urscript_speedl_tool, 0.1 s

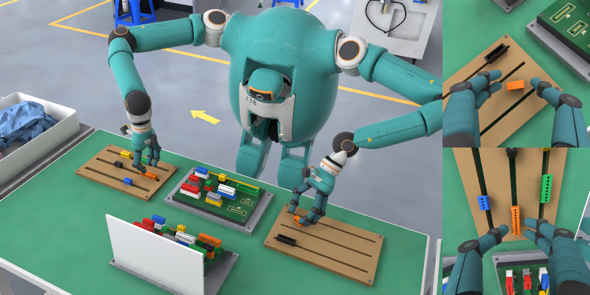R -223 820 1035, 2 100 4, 45 -5 89, 26, tips 0 -22 145, 12 21 146, -12 21 147. L 234 835 841, -50 79 -36, -38 17 91, 48, tips 0 33 145, 12 -32 146, -12 -33 147. Base. Camera 880, 1 58 81, 100 -2 0

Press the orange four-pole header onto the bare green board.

speedl(in_tool([0.000, 0.000, 0.000, 0.00, 0.00, 0.00]), a=5) # right
rq_move(203) # right
set_thumb([0.000, 0.000, 0.000]) # right
set_index([0.000, 0.000, 0.000]) # right
set_middle([0.000, 0.000, 0.000]) # right
speedl(in_tool([0.006, 0.002, -0.023, -0.19, -0.67, 0.10]), a=5) # left
rq_move(157) # left
set_thumb([0.000, 0.000, 0.000]) # left
set_index([0.000, 0.000, 0.000]) # left
set_middle([0.000, 0.000, 0.000]) # left
set_base([0.000, 0.000, 0.00])
